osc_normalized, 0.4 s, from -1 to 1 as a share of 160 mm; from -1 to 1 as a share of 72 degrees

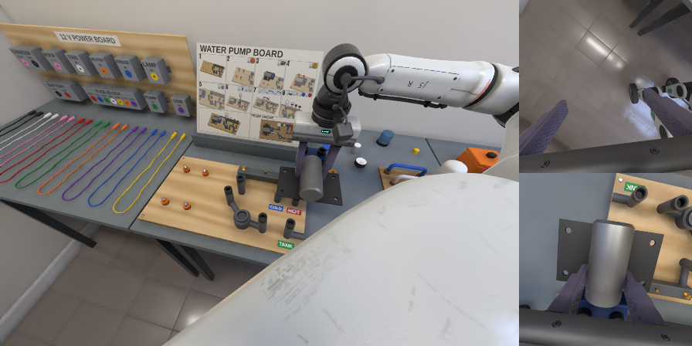R 331 -342 132, 0 0 -100, 70 71 0, 55. L 331 430 270, 0 0 -100, 0 -100 0, 128. Base. Head -34 49. Camera 136 -44 510, 54 -37 -76, -56 -83 0

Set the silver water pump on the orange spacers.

[-0.001, -0.001, -0.003, 0.000, 0.000, 0.000, 0.29, 0.000, 0.000, 0.000, 0.000, 0.000, 0.000, -1.00, 0.375, 0.010, 0.040, 0.000, 0.000]
